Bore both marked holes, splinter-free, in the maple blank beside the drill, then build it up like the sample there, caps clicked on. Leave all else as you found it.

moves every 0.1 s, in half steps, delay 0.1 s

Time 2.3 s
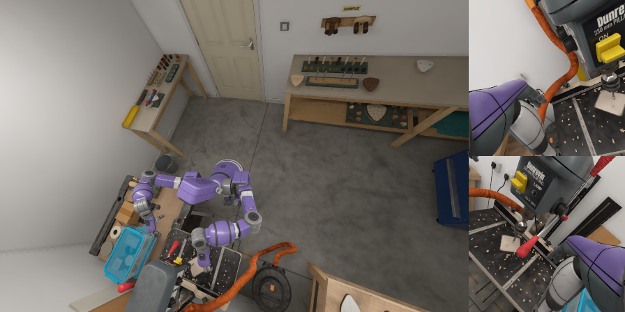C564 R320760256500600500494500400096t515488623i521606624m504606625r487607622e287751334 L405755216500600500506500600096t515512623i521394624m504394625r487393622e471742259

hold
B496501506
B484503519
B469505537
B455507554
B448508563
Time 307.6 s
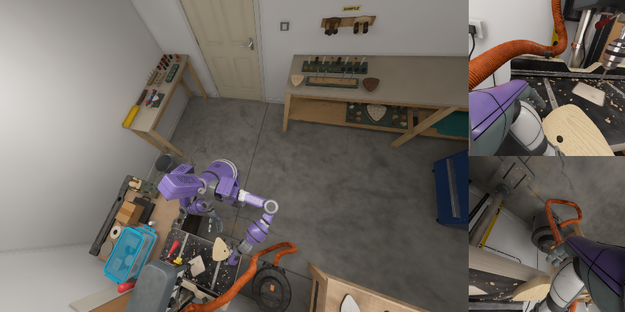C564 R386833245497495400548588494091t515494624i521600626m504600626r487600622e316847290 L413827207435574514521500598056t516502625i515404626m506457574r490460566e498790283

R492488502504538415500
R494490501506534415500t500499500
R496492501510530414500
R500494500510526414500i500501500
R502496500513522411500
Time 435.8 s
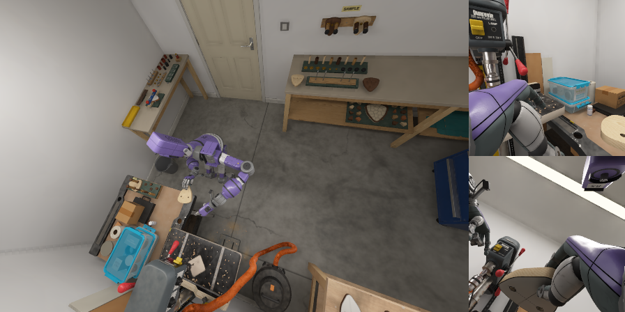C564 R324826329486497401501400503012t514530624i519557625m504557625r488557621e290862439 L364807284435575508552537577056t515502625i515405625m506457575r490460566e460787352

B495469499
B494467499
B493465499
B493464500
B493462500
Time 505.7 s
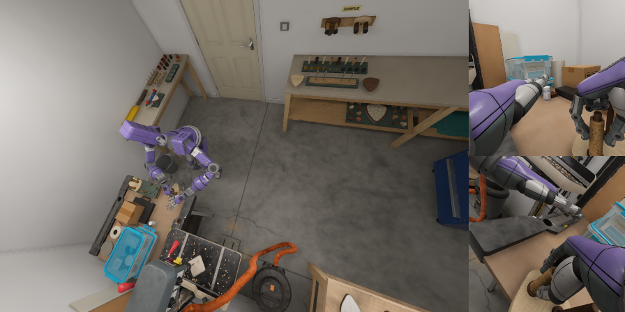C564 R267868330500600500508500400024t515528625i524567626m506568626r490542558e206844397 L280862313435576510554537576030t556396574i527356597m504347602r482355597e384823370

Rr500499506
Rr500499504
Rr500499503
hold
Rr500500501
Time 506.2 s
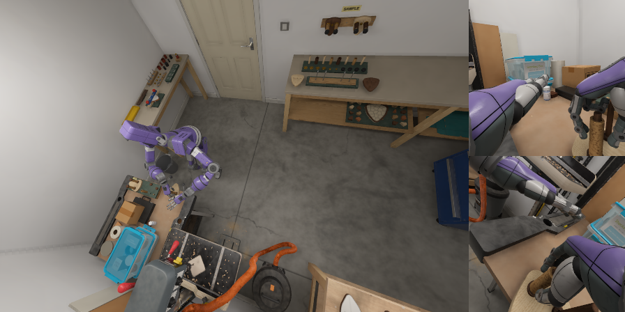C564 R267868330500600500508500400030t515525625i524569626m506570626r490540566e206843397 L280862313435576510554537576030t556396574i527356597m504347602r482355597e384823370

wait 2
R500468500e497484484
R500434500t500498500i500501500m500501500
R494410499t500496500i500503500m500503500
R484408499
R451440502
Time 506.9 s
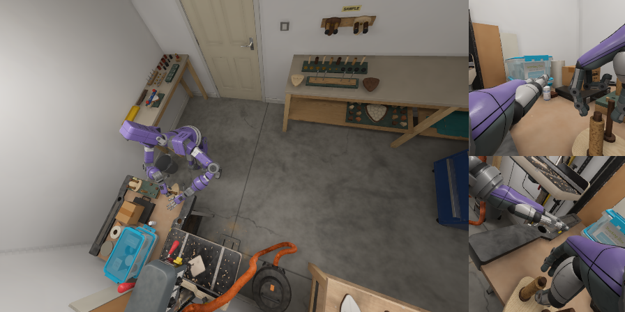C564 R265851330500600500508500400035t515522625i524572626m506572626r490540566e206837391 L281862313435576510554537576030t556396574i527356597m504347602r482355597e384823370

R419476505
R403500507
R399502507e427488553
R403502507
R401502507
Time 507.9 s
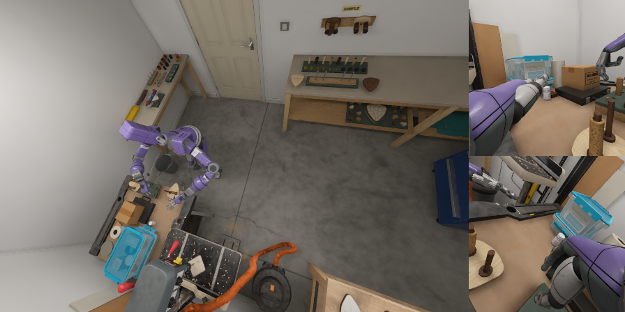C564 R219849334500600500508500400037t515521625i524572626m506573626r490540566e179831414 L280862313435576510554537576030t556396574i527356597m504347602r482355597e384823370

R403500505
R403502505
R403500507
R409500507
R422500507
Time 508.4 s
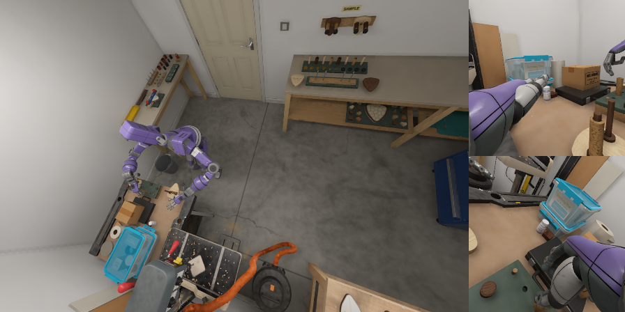C564 R194849336500600500508500400037t515521625i524572626m506573626r490540566e170825426 L280862313435576510554537576030t556396574i527356597m504347602r482355597e384823370

R456502503
R486502501
hold
R500500500
R500502500
R502518500
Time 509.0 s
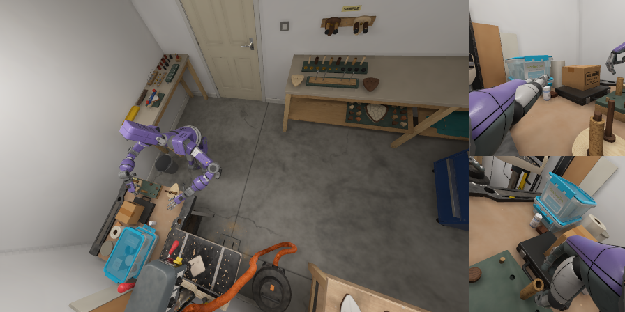C564 R186849336500600500508500400037t515521625i524572626m506573626r490540566e168822430 L280862313435576510554537576030t556396574i527356597m504347602r482355597e384823370

R504536501e500506510
R504550501
R500552502
R500550500
R500538500
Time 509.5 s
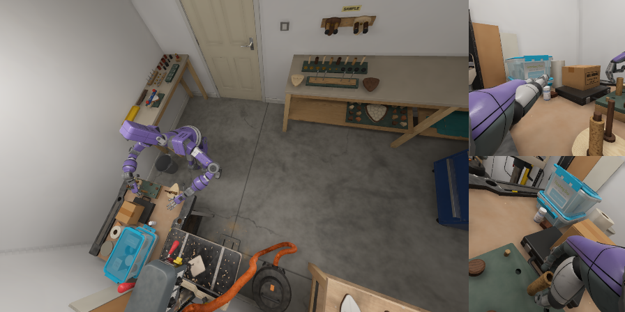C564 R186860336500600500508500400037t515521625i524572626m506573626r490540566e169825432 L280862313435576510554537576030t556396574i527356597m504347602r482355597e384823370

R500524500
R500508500
hold
Rt500505500i500496500m500496500
Rt500507500i500494500m500494500
Rt500507500i500494500m500494500
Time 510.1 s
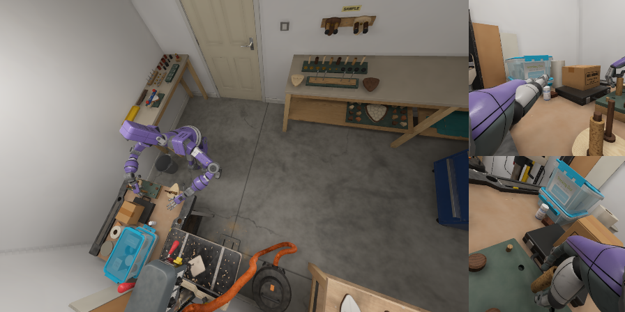C564 R186864336500600500508500400035t515521625i524572626m506572626r490540566e170827433 L280862313435576510554537576030t556396574i527356597m504347602r482355597e384823370

Rt500506500i500494500m500494500
Rt500506500i500494500m500494500
Rt500505500i500494500m500494500
Rt500506499i500494499m500494499
Rt500504498i499498499m500497498
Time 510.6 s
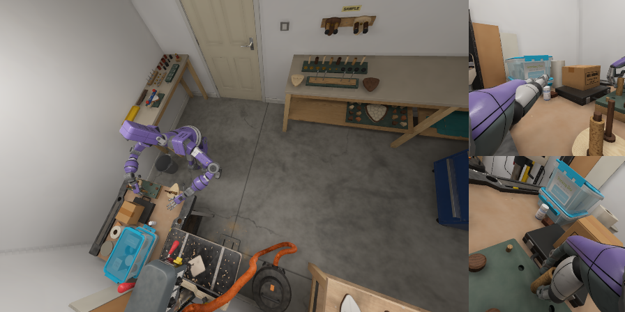C564 R186864336500600500508500400017t515530625i524563626m506563626r490540566e170826433 L280862313435576510554537576030t556396574i527356597m504347602r482355597e384823370

Rt501509497i499497499m500496498r500500498
Rr500500497
hold
Rr500500497
hold
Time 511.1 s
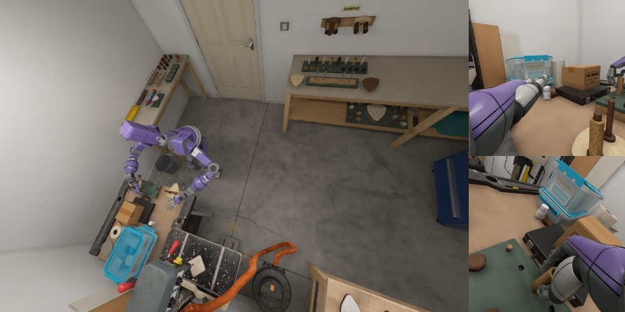C564 R186864336500600500508500400016t515531624i524562626m506563626r490540563e170827433 L280862313435576510554537576030t556396574i527356597m504347602r482355597e384823370

Ri499496498m500496498r500500497
hold
R500496500r500501497
R500476500
R504454499
R522444499r500501499
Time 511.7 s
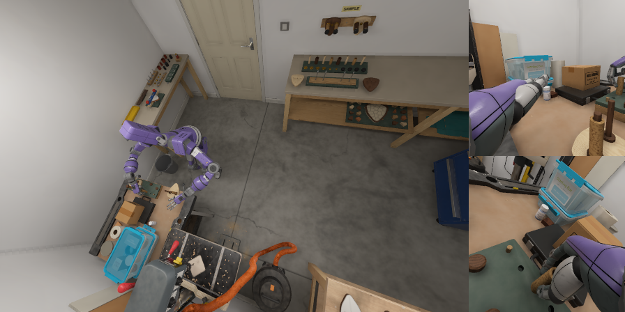C564 R186862336500600500508500400016t515531624i523562625m506563625r490541559e169826432 L280862313435576510554537576030t556396574i527356597m504347602r482355597e384823370

R545448499
R571462497
R587476497
R595484496
R593486496
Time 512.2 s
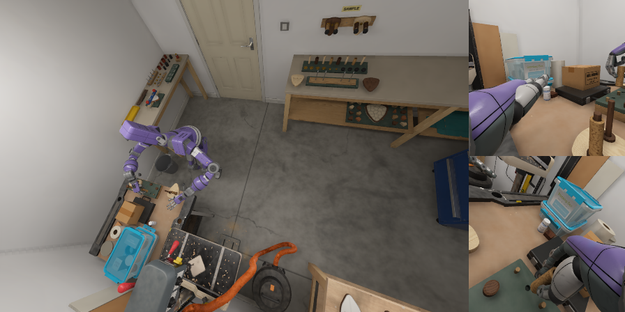C564 R200851336500600500508500400016t515531624i523562625m506563625r490542558e171826426 L280862313435576510554537576030t556396574i527356597m504347602r482355597e384823370

R593486496
R593486496
R593486496
R593484496
R593484496
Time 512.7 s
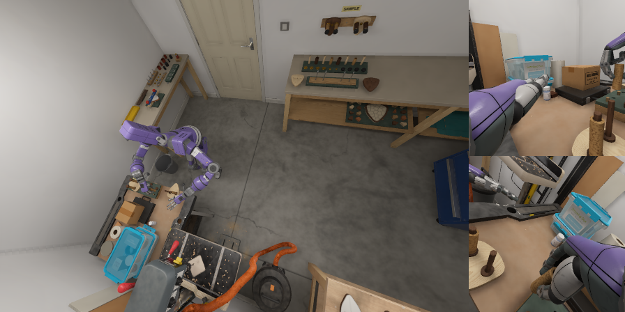C564 R225847335500600500508500400016t515531624i523562625m506563625r490542558e179831412 L280862313435576510554537576030t556396574i527356597m504347602r482355597e384823370

R594486498
R587488497
R575488498
R545492499
hold
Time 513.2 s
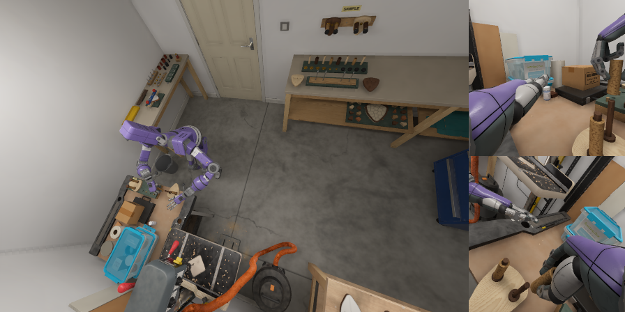C564 R248843334500600500508500400016t515531624i523562625m506563625r490542558e193833397 L281862313435576510554537576030t556396574i527356597m504347602r482355597e384823370

hold
hold
R500510500
R500520500
R500526502e492506512
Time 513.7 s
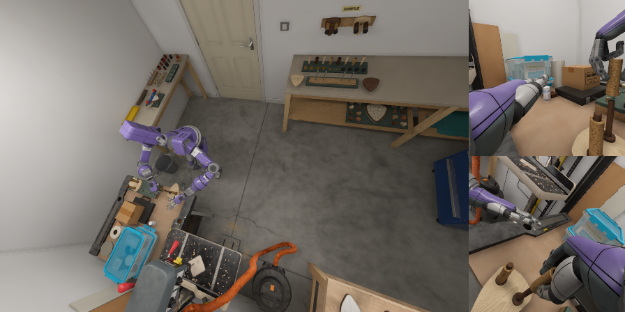C564 R249844334500600500508500400016t515531624i523562625m506563625r490542558e194834397 L281862313435576510554537576030t556396574i527356597m504347602r482355597e384823370

R500528500
R500544500
R500564500
R500574500
R500576498
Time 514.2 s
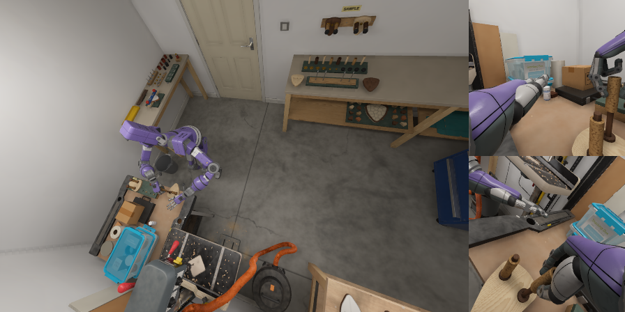C564 R249856334500600500508500400016t515531624i523562625m506563625r490542558e193839403 L281862313435576510554537576030t556396574i527356597m504347602r482355597e384823370

R500562498
R500542500t500506499i500498500m500497499
R500520500t500502500i500499500m500499500
R500508500t500499500i500501500m500501500
Rt500499500m500501500
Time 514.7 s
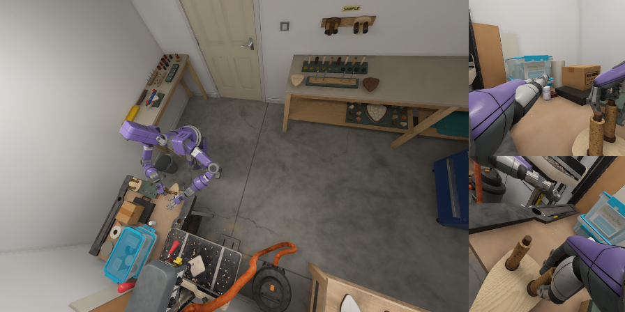C564 R249868334500600500508500400016t515531625i524562625m506563626r490542558e194842407 L280862313435576510554537576030t556396574i527356597m504347602r482355597e384823370

Rt500498500i500502500m500502500
Rt500498500i500503500m500502500
Rt500495500i500505500m500505500r500500501
Rr500499504
Ri500503500r500499505
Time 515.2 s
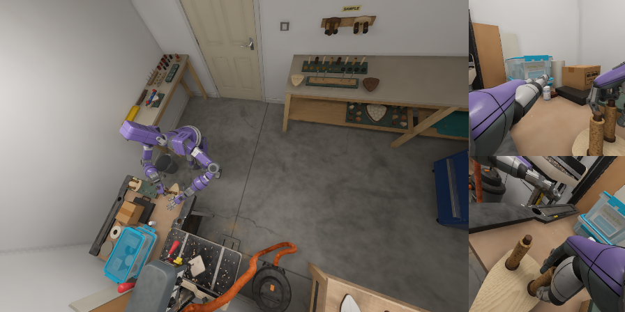C564 R249868334500600500508500400025t515526625i524567625m506567626r490542558e194842407 L280862313435576510554537576030t556396574i527356597m504347602r482355597e384823370

Rr500499505
Rr500499504
Rr500499503
hold
Rr500500501
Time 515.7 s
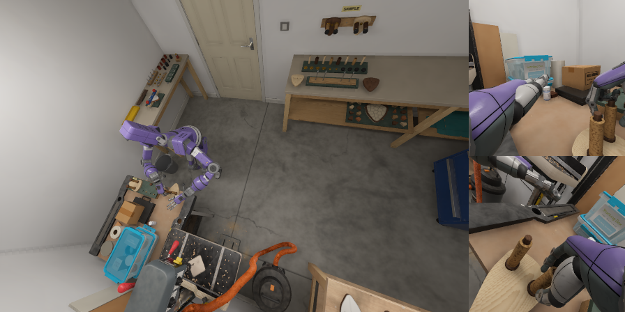C564 R249868334500600500508500400029t515525625i524569625m506569626r490540565e194842407 L280862313435576510554537576030t556396574i527356597m504347602r482355597e384823370

hold
R500494500
R500468500
R500438500t500498500i500502500m500502500
R498414500t500494500i500506500m500506500e494466464
R488410503
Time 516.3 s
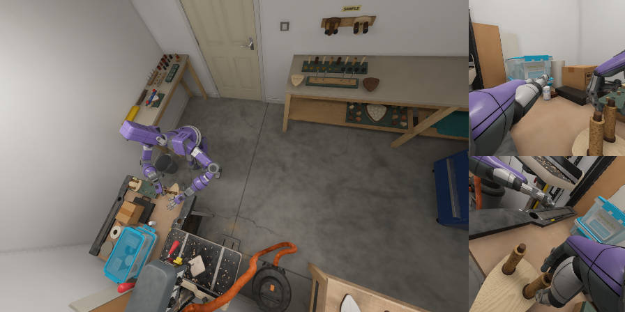C564 R249859334500600500508500400031t515524625i524570625m506570626r490540566e194841404 L280862313435576510554537576030t556396574i527356597m504347602r482355597e384823370

R459454511
R430502519
R415530524
R413534525
R415536524
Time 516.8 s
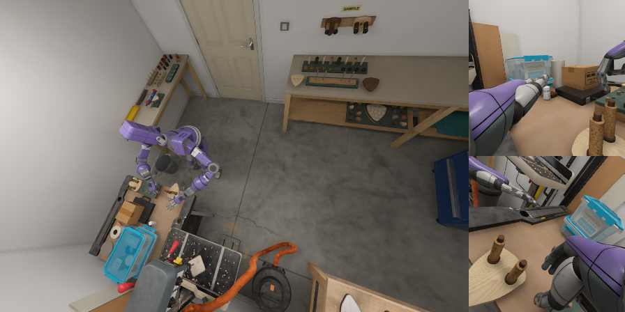C564 R235854338500600500508500400041t515519625i524575625m506575626r490540566e185835409 L280862313435576510554537576030t556396574i527356597m504347602r482355597e384823370

R417534522
R422532519
R432528519e466474559
R459516511
R484504503 L500500500
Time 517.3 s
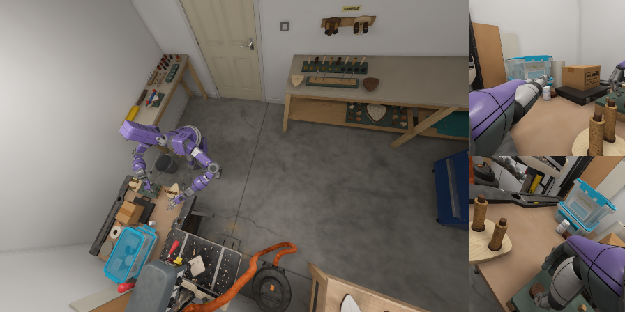C564 R215862343500600500508500400041t515519625i524575625m506575626r490540566e173831428 L280861313435576510554537576030t556396574i527356597m504347602r482355597e384823370

hold
hold
R503518503
R503534505
R503542503
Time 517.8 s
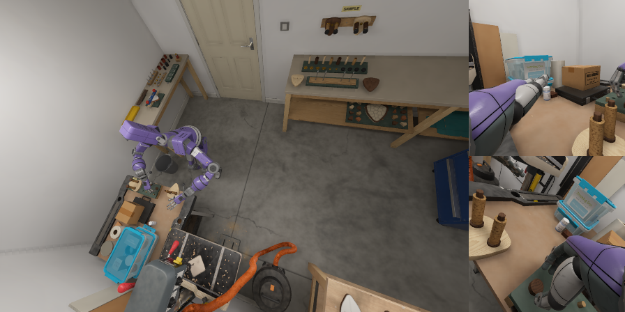C564 R215865344500600500508500400041t515519625i524575625m506575626r490540566e173830430 L280862313435576510554537576030t556396574i527356597m504347602r482355597e384823370

R500536502
R500522500
R500508500
hold
Rt500505500i500497500m500496500
Rt500507500i500495500m500494500
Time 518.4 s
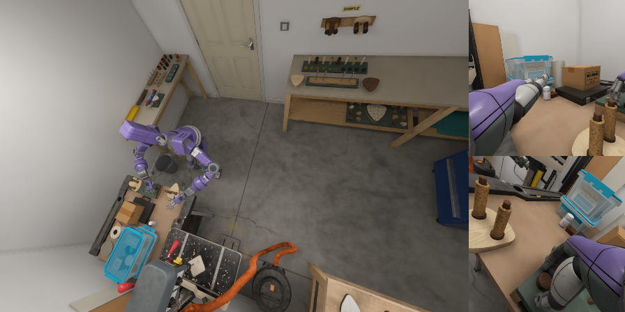C564 R215871344500600500508500400041t515519625i524575625m506575626r490540566e174833432 L280862313435576510554537576030t556396574i527356597m504347602r482355597e384823370

Rt500507500m500494500
Rt500506499i500495500m500494499
Rt500505500i500495500m500494500
Rt500504500i500495500m500494500
Rt500499500i500495500m500499500
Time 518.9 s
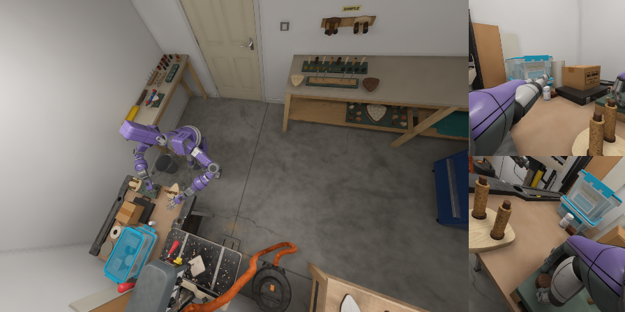C564 R215871344500600500508500400024t515528625i524567625m506566626r490540566e174833432 L280862313435576510554537576030t556396574i527356597m504347602r482355597e384823370

Ri500495500
Ri500497500m500501499
Rt501507499i500499500m500496499
Rt501509498m500495499r500500497
Rm500496499
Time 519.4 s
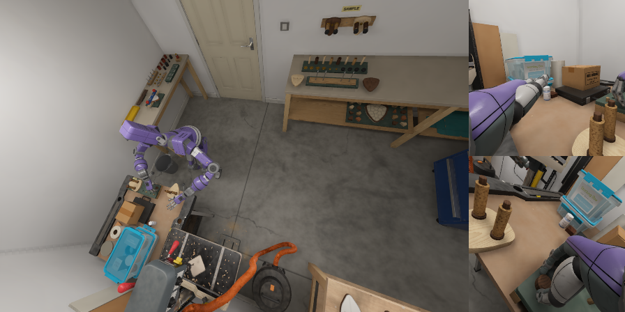C564 R215871344500600500508500400022t515527624i524564626m506565625r490540566e174833432 L280862313435576510554537576030t556396574i527356597m504347602r482355597e384823370

Rt501506499i499499499r500500497
Ri499498499r500501498
Rr500501498
R502496500t500506499r500501498
R508468498r500501498
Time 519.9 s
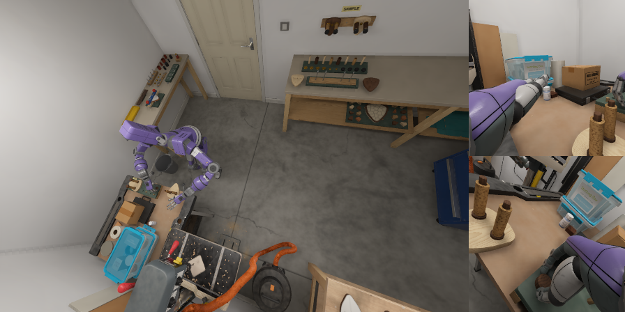C564 R215871344500600500508500400022t515527624i524565625m506565625r490541562e174833432 L280862313435576510554537576030t556396574i527356597m504347602r482355597e384823370

R521438493
R556434484m500496499
R589448477t500507498r500500499
R607456473i500497499
R607458473t500508498r500500499
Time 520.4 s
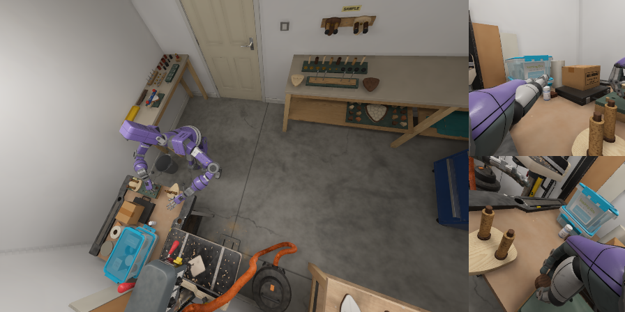C564 R225859341500600500508500400022t515528624i524565625m507565626r490542560e178834421 L280862313435576510554537576030t556396574i527356597m504347602r482355597e384823370

R603460474m500495498r500500499
R605458473
R607458473r500501499e577488410
R601464474e575484420
R583496478e561496450
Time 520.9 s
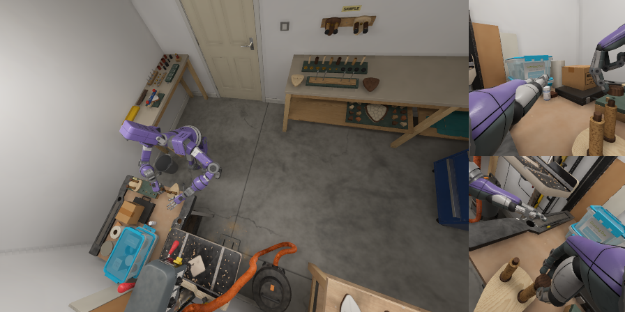C564 R253848334500600500508500400021t515528624i524564625m507565625r490542558e196835396 L280862313435576510554537576030t556396574i527356597m504347602r482355597e384823370

R558528485
R531530493
R510512498
hold
hold
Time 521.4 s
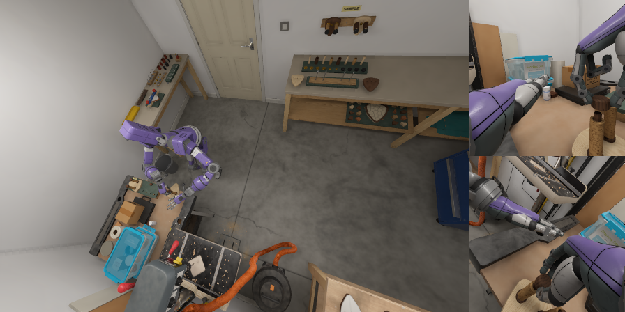C564 R266850331500600500508500400021t515528624i524564625m507565625r490543558e206836389 L280861313435576510554537576030t556396574i527356597m504347602r482355597e384823370

R500510498
R501520496
R501522496
R500516498t500506499i499498500m499496499
R500508500t500502500i500499500m500499500
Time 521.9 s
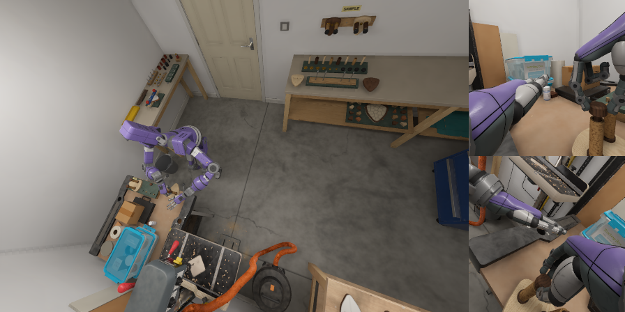C564 R267853330500600500508500400021t515528624i524564625m507565625r490543558e207837390 L280862313435576510554537576030t556396574i527356597m504347602r482355597e384823370

Rt500499500i500501500m500501500
Rt500499500i500501500m501501500
R500500500t500498500i500502500m500502500
Rt500498500i500503500m500503500
Rt500495500i500505500m500506500r500499501
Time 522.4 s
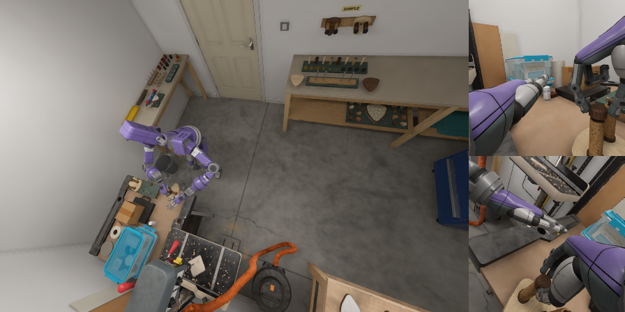C564 R267854330500600500508500400025t515526625i524566625m507567626r490543558e206838391 L280862313435576510554537576030t556396574i527356597m504347602r482355597e384823370

Rt500496500i500505500r500498504
Rr500499505
Rr500499505
Rr500499504
Rr500499503
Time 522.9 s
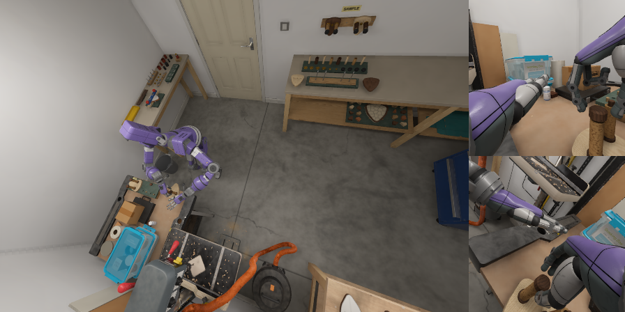C564 R267854330500600500508500400035t515522625i524572625m507572626r490541563e206838391 L280862313435576510554537576030t556396574i527356597m504347602r482355597e384823370

hold
Rr500500501
hold
R500496500
R500470500
R493446504t500498500i500503500m499502500
R464460514t500497500i500504500m499503500
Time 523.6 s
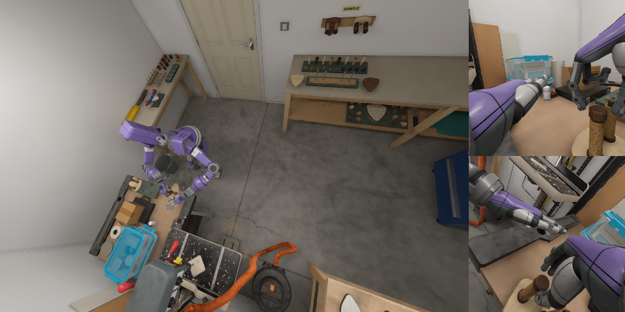C564 R267852330500600500508500400035t515521625i524572625m507572626r490540566e207837390 L280862313435576510554537576030t556396574i527356597m504347602r482355597e384823370

R431492523
R414514529
R415520531 L498500500
R422520529e434498563 L493504504497496495500
R430518525 L484504510492492491500
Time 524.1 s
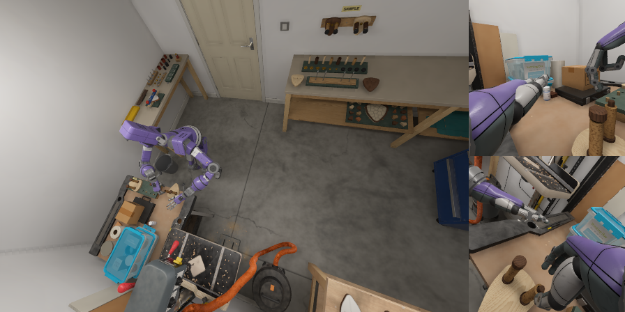C564 R250849336500600500508500400041t514519624i524576625m506575626r490540566e194836399 L280862313435576510554537576030t556396574i527356597m504347602r482355597e384823370

R427518524 L474504514487488486500
R422520527 L467508515484484483500
R415520531 L464508514481478480500
R413520531 L464508514479476478500
R412522529 L464508514479476478500
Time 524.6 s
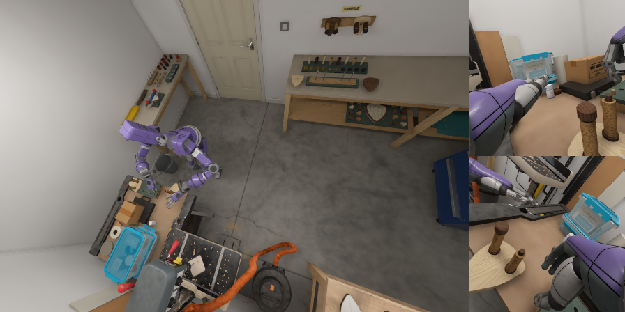C564 R230854343500600500508500400041t514519625i524576625m506575626r490540566e179834417 L274864316445583494550538578030t556396574i527356597m504347602r482355597e378835375

R412522529 L462508514478478476500
R413522531 L462508514480478476500
R413522531 L460510515481478478500
R416520528e467444573 L462512514481480480500
R422518527 L466520513481482480500
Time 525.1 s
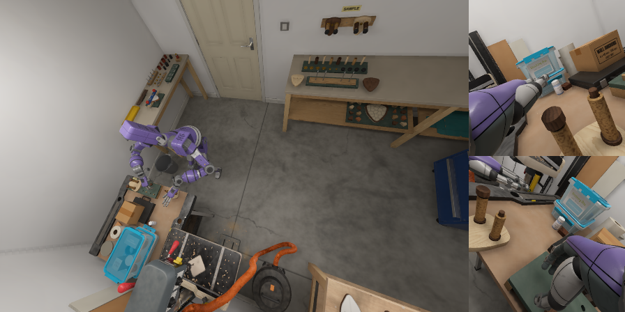C564 R208860351500600500508500400041t515519625i524576625m506575626r490540566e168825439 L265866319466589469541543580030t556396574i527356597m504347602r482355597e360852381

R443514521 L476526511486486485500
R470508511 L487534507492492491500
L496534501
L500532500
L500530500t499499500
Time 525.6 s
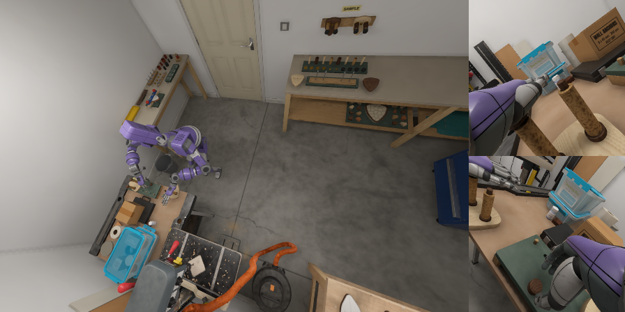C564 R195862355500600500508500400041t515519625i524576625m506575626r490540566e164816449 L260872321480588457538547580030t556396574i527356597m504347602r482355597e349859387

L500532500
L502536500
L502532500
hold
hold
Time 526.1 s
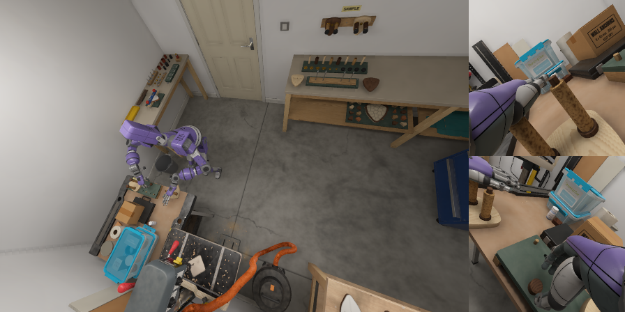C564 R195862356500600500508500400041t515519625i524576625m506575626r490540566e164816449 L260875321480589458538547580029t555396574i527356597m504347602r482355597e348859387

hold
Lt500501500
R501500496
hold
R499502496 Lt501500500
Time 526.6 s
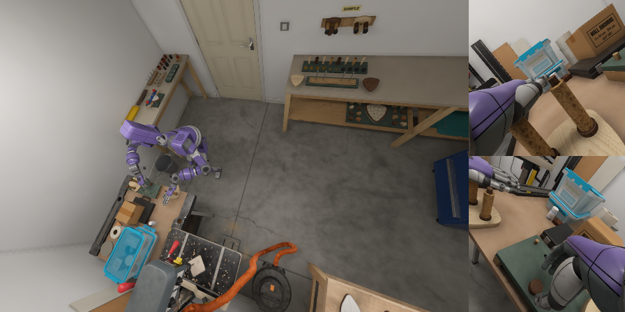C564 R196862355500600500508500400041t515519625i524576625m506575626r490540566e164816449 L260875321481589458539546580030t555397574i527356597m504347602r482355597e348859387

Lt499499500
Lt500499500
L504528499
L502504500e508498500
L502476500
L509458492502506510500t501500500
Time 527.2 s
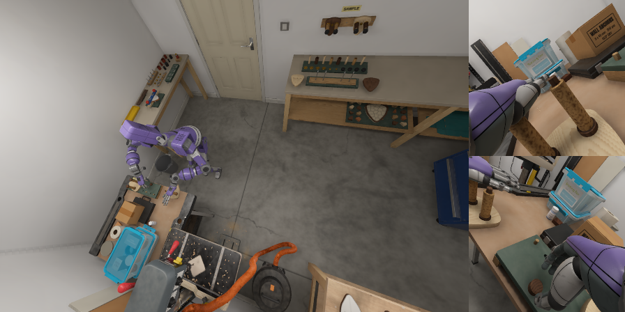C564 R196863355500600500508500400041t515519625i524576625m506575626r490540566e164817449 L260874322481589459539545580030t556396574i527356597m504347602r482355597e349859386

R500498500 L520452489507512515500
L532466487512518520500
L538480486517520523500t499500500
L539488483519522522500
L539490483519522522500
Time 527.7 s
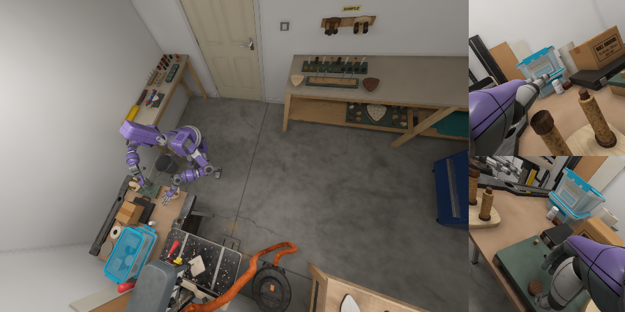C564 R196862355500600500508500400041t515519625i524576625m506575626r490540566e164816448 L265866319466589470542543580030t558397574i527356597m504347602r482355597e360852381

L539492481519522522500
R500502500 L539492483519522522500t498499500
R502516502 L537492484521522522500t500500501
R503532503 L537492484522522524500t501500500
R500534502 L530492487516518519500t501500500e539410461
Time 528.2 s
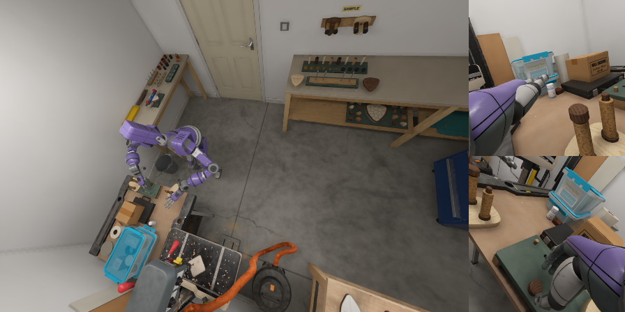C564 R196864355500600500508500400041t515519625i524576625m506575626r490540566e164817449 L274863316445583494550538577029t555396574i527356597m504347602r482355597e378835375

R500528500 L524494489511510514500e524428468
R500524500 L520498489510508510500t499500500e512452479
R500516500 L515498493508506509500e504474489
R500508500 L505498497
hold
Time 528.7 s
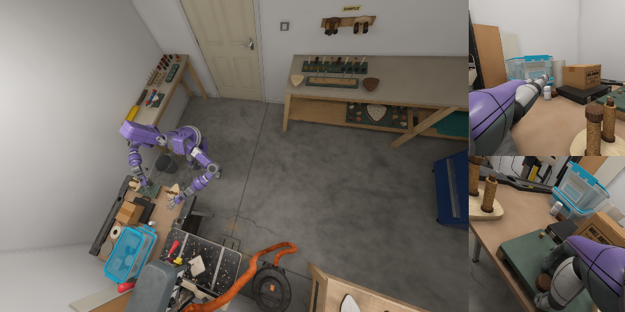C564 R196870355500600500508500400041t515519625i524576625m506575626r490540566e166820449 L281862313435576509554537576030t555396574i527356597m504347602r482355597e384819368

hold
Rt500506500i500495500m500494500
hold
Rt500506500i500495500m500494500
Rt500505500i500495500m500494499
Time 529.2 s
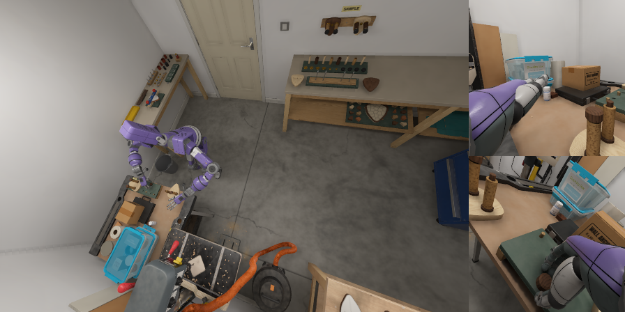C564 R196871355500600500508500400032t515523625i524571625m506570626r490540566e166820449 L280862313435575509554537576030t556396574i527356597m504347602r482355597e384818368

Rt500505500i500495500m500494500
Rt500504500i500495500m500494500
Rt501500500i500494500m501500500
Ri500494500m500500499
Ri500494500
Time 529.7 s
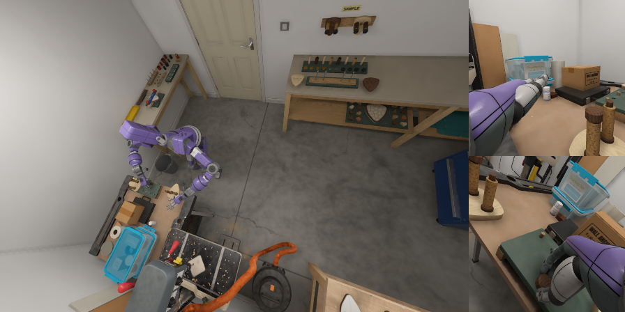C564 R196871355500600500508500400023t515526625i524564626m506565626r490540566e166820449 L280862313435575509554537576030t556396574i527356597m504347602r482355597e384818368

Rt500507499i499499499m500496499
Rt500509498m500496499r500500497
Rt500508498
Ri500498499r500500497
Rr500501498
